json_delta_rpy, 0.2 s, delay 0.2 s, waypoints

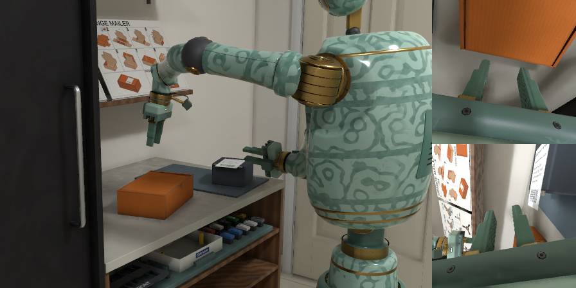R 443 -130 137, 100 -7 4, 1 -34 -94, 24. L 643 111 197, 16 7 -98, -26 97 2, 40. Base. Camera -418 1421 544, 53 -83 -21, -84 -54 1

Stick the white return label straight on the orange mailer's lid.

{"right": {"position": {"x": 30.5, "y": 19.8, "z": -42.3}, "rotation": {"roll": 18.7, "pitch": 4.4, "yaw": -4.8}}, "left": {"position": {"x": 0.5, "y": 0.0, "z": -0.5}}, "base": {"forward": 0.1, "left": 0.2, "turn_left": 0.0}}
